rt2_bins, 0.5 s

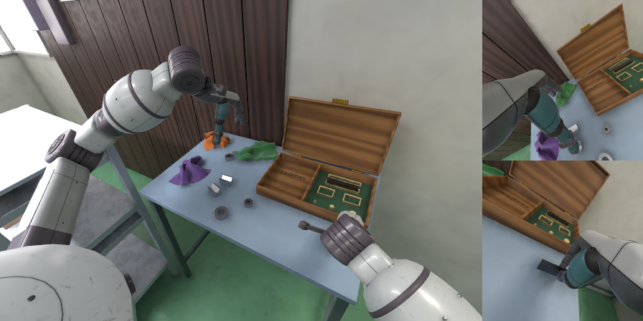R 719 -222 896, 10 -1 -99, 99 -13 10, 0, tips 20 47 152, 24 73 155, 9 55 79. L 765 192 1179, 0 0 -100, -100 0 0, 119, tips 22 14 152, 30 -130 154, 6 -130 154. Base. Camera 239 -205 1554, 65 45 -61, 52 -85 -8

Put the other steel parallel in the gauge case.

0 166 134 168 127 129 130 255 128 128 128 128 128 128 128 128 128 128 128 128 128 128 128 0 128 128 128 128 128 128 128 128 128 128 128 128
